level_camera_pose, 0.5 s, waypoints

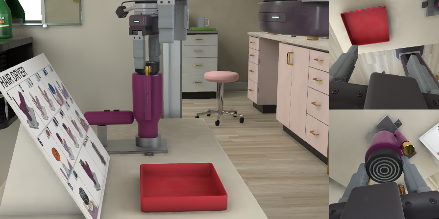R -46 132 1267, 1 100 0, -48 0 -88, 63. L 18 50 1018, -1 100 0, 28 0 96, 94. Base. Camera 361, 0 20 98, 100 0 0
R489533567501600500452500412063 L505513504499600500528500596094 B500500500

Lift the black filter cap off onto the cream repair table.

R489533567501600500452501412078 L504513504 B501500500
